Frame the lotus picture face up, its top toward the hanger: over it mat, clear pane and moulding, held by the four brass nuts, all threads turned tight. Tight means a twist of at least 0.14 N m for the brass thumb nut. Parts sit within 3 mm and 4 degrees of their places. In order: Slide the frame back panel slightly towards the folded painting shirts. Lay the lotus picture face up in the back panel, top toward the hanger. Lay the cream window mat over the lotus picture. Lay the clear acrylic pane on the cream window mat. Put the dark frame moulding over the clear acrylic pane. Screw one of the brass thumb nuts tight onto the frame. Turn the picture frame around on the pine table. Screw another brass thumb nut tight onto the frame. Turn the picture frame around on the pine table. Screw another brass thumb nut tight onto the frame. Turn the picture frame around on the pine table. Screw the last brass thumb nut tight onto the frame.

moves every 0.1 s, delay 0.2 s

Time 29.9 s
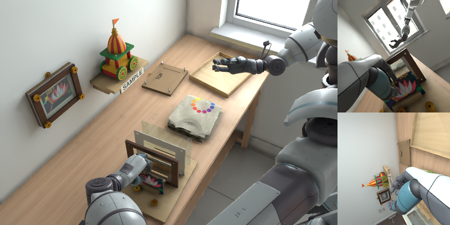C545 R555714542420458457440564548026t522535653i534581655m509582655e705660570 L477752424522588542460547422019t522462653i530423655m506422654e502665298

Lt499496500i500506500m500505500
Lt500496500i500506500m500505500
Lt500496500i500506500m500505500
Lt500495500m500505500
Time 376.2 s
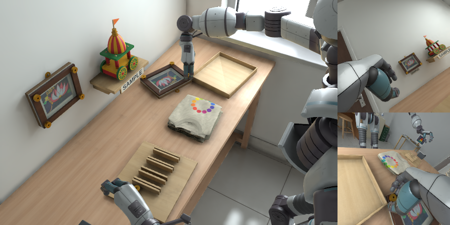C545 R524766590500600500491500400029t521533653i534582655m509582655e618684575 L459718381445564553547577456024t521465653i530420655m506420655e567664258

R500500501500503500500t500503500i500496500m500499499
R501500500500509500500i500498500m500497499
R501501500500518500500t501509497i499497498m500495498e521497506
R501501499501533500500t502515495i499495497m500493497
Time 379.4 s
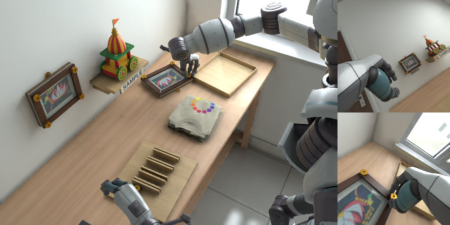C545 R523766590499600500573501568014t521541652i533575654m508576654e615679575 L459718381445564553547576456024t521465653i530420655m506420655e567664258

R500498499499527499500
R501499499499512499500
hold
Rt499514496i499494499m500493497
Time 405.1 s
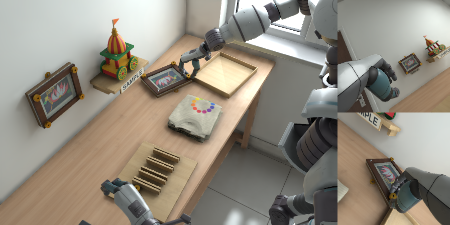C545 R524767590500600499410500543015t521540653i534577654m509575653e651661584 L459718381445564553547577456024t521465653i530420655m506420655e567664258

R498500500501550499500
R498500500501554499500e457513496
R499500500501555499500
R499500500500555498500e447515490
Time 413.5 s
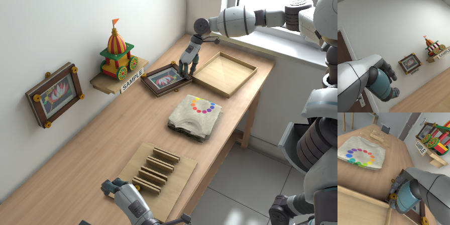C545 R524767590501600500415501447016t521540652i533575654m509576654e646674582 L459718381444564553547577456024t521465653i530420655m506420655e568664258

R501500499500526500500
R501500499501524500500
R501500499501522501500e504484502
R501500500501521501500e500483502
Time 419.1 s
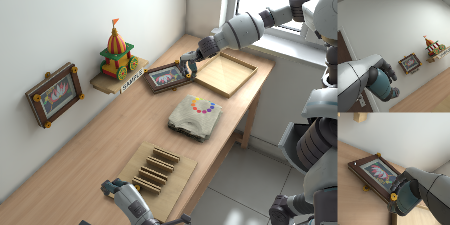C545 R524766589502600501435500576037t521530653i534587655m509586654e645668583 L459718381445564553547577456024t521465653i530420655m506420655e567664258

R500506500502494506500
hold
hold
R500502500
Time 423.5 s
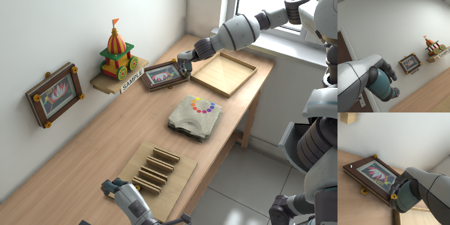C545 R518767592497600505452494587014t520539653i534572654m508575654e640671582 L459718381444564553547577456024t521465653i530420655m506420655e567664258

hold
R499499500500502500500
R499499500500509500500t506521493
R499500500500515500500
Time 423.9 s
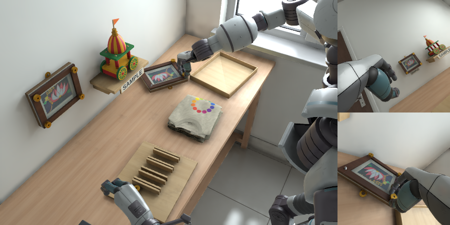C545 R518767592498600505456494590014t520540653i534573654m509576654e638672581 L459718381445564553547577456024t521465653i530420655m506420655e567664258

R499499500500512500500
hold
Rt507522493i498491497
R500499500501501500500
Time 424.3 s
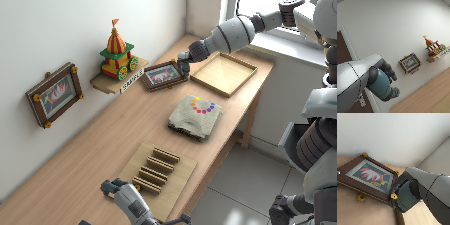C545 R518767592499600505469495595014t519540653i534573654m509576654e634673581 L459718381445564553547576456024t521465653i530420655m506420655e567664258

hold
hold
R499500500500508500500
R499499500500515500500e485502498
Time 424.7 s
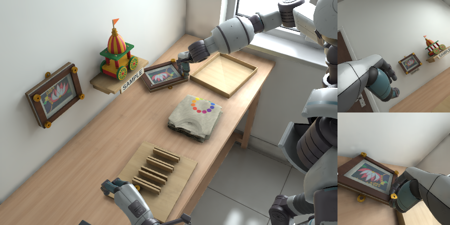C545 R518767593499600506470494595014t520540653i534573654m509576654e634673581 L459718381445564553547576456024t521465653i530420655m506420655e567664258

R499499499500512500500t508522493
hold
hold
hold
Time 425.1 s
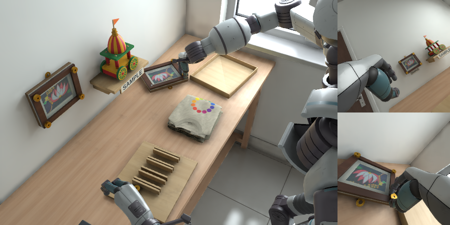C545 R518767592499600506483494598014t520540653i534573654m509576654e630674580 L459718381445565553547576456024t521465653i530420655m506420655e568664258

R499500501500509500500
R499499501500516500500
R499499500500513500500
hold
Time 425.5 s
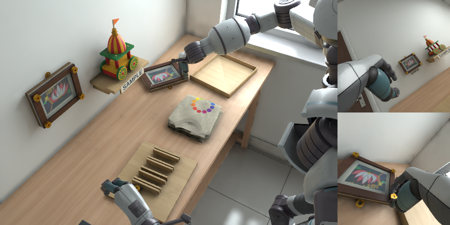C545 R518767593499600506488494599014t520540653i534573654m509576654e629675580 L459718381445564553547577456024t521465653i530420655m506420655e568664258

hold
hold
R499499500500509500500t509522493m499489496
R499499500500517500500e482503495
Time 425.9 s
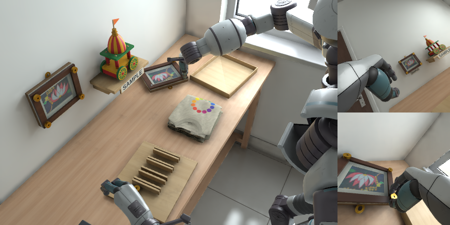C545 R518767592500600506499494600014t520540653i534573654m509577654e626676579 L459718381445564553547576456024t521465653i530420655m506420655e568664258

R499500500500514500500
hold
hold
Rt508520494i498493498m500488495
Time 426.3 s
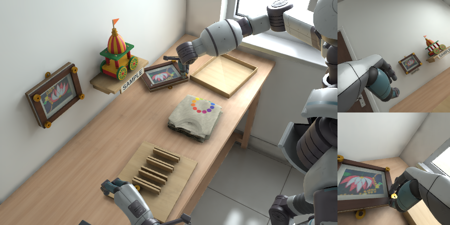C545 R518767592501600505514495599014t521541653i534571654m508577655e621677577 L459718381445564553547577456024t521465653i530420655m506420655e567664258

hold
hold
R500500500t504510498i499497499m500494498
R501500500t500501500i500500499m499500500
Rt500499500i500501500m500501500
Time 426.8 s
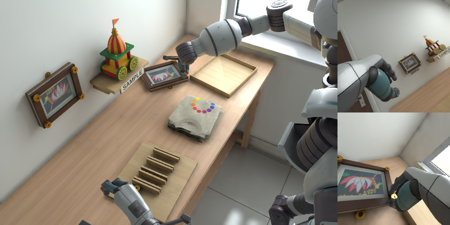C545 R518767592501600505515495599014t521540653i534572654m508577655e621677577 L459718381445564553547576456024t521465653i530420655m506420655e567664258

R502500500501500500500i500501500m500501500
R501500500500498500500t500499500i500501500m500501500
R502500500500495500500i500501500m500501500
R502500500500490500500t500495500i500506500m500505500
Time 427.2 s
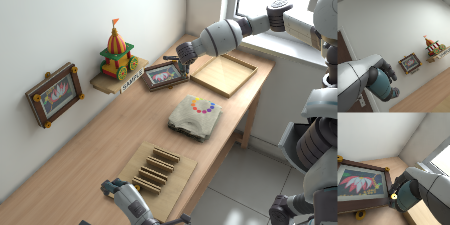C545 R518767592501600506515494599017t521539654i534573654m508579655e621677577 L459718381445564553547576456024t521465653i530420655m506420655e567664258

R502500500500483500500t500491499i500513500m500508499
R501500500500471500500t500489499i499515500m501508499e530489508
R501499500500460501500t500494499i500508500m501504499
R502499500499454501500t500499500m501500500e545485508
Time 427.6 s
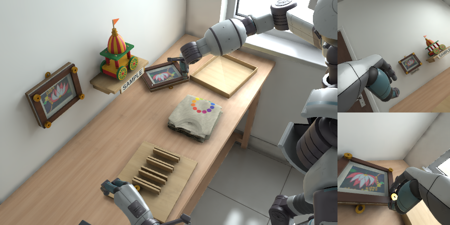C545 R519767592500600506495494600030t521533653i534582654m508585655e626676579 L459718381445564553547577456024t521465653i530420655m506420655e567664258

R502499500499455501500
R501499500499463501500i500499500
R501501500499474501500e520491502
R500500500499486501500
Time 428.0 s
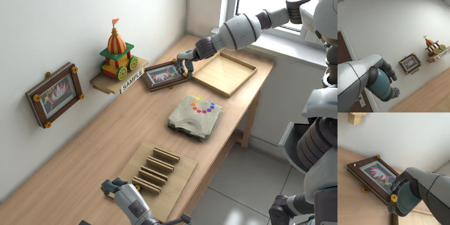C545 R519767593497600505437494578037t522529653i534587654m509587655e642670582 L459718381445564553547577456024t521465653i530420655m506420655e568664258

hold
hold
R500500501500500501500
hold
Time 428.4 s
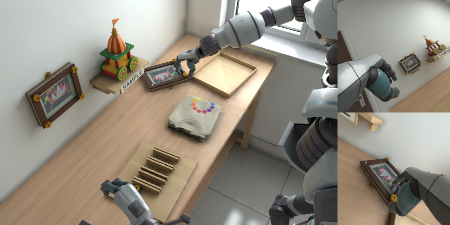C545 R519767592496600504425495565036t522530653i534586654m509587655e647668583 L459718381445564553547576456024t521465653i530420655m506420655e567664258

hold
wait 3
R500501500
hold
hold
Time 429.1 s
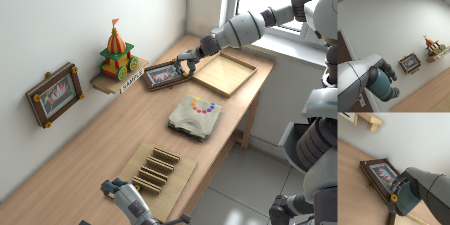C545 R519767593495600504425494565036t522530653i534586654m509587655e647668583 L459718381445564553547577456024t521465653i530420655m506420655e567664258

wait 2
R501500500t500502500i500498500m500497500
Rt500506500i500494500m500493500
R502501500500501500500t500509500i500491500m500490500
Rt500510500i500489500m500489500
R501501500500501500500t500509500i500495500m500495500
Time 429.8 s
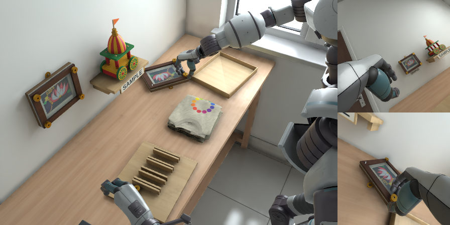C545 R519767593495600504425494565029t522533653i534583654m509582655e648668583 L459718381445564553547577456024t521465653i530420655m506420655e567664258

R501501500500502499500t500497500i500495500m500499500
R501501501500503499500t500505498i499498499m499496498
R501501501500503500500t501516494i498493497m499490495
Rt503529490i498489496m499486494
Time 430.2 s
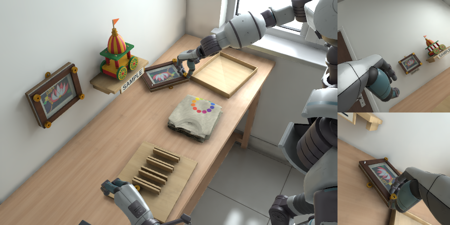C545 R520767593496600504426494567019t522538654i534576655m509577655e647668583 L459718381445564553547577456024t521465653i530420655m506420655e567664258

Rt502523493i499491497m499489496
R500500500t503523492m499488495
Rt503525491i498490496m499486494
R500500500500502500500t503528490i497489496m500485493
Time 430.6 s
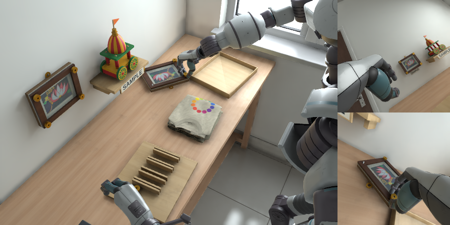C545 R520767593496600504428494569015t521539652i534573654m509576654e647669583 L459718381445564553547576456024t521465653i530420655m506420655e567664258

R500500500500511500500
R499500500499519500500
R499500499500515500500m499484493
hold
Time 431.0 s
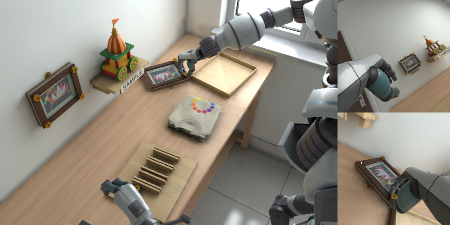C545 R520767593496600505435494576014t520540652i533572653m509576654e647669582 L459718381445564553547577456024t521465653i530420655m506420655e567664258

R500500500500502500500
Rt506528490
hold
R500500500500501500500
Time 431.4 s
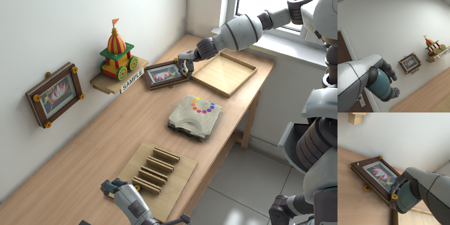C545 R520767593496600505442494582014t519540652i533572653m510577654e644671582 L459718381445564553547576456024t521465653i530420655m506420655e567664258

R500500500500509500500e491499500
R500500500500516500500
R499500500500512500500
Ri499493497m498483492
hold
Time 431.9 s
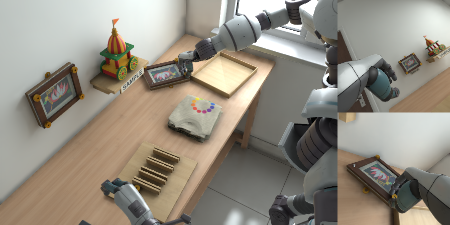C545 R520767593497600506452494588012t523541652i533570653m510577654e641671582 L459718381445564553547576456024t521465653i530420655m506420655e568664258

hold
hold
hold
R500500500500509500500t502526490i499495498m499482492
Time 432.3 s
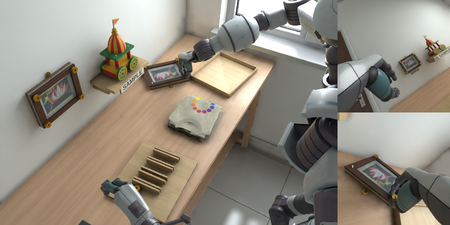C545 R520767593497600506455494589011t523541652i533569652m508577654e640672582 L459718381445564553547577456024t521465653i530420655m506420655e568664258

R500500500500515500500
R499500499500512500500
hold
Ri499498499m500481491
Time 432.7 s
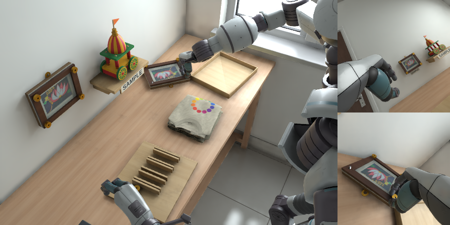C545 R520767593498600506465494593011t522541652i533568652m508577655e637673581 L459718381445564553547577456024t521465653i530420655m506420655e568664258

hold
Rt502520493i500499500m500485494
R500500501t501507498i500499500m500495498
R500499501499501500500t500499500i500499500m499500500
R500495501i500501500
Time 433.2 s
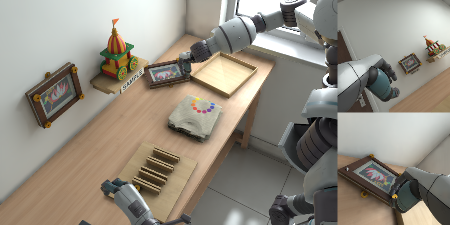C545 R520767592498600506468494595011t521541652i532568652m508578655e636673581 L459718381445564553547577456024t521465653i530420655m506420655e568664258

R499490501498501500500m500501500
R498486502498503500500t500500499i500502500
R497484503497505499500t500497500i500503500m500503500e495491501
R494485504497507499500t500493500i501511501m501506499e491492500
